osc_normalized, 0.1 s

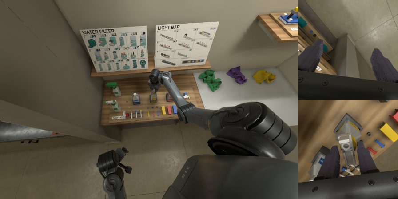R 478 -444 1058, 0 -1 -100, -100 -9 0, 36. L 310 90 1148, 0 0 -100, 0 100 0, 94. Base. Head -50 65. Camera 199 -47 1886, 28 -33 -90, -77 -64 0

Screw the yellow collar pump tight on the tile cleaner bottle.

[0.000, 0.000, 0.000, 0.000, 0.000, 0.000, 0.24, 0.000, 0.000, 0.000, 0.000, 0.000, 0.000, -1.00, 0.000, 0.000, 0.000, 0.000, 0.000]
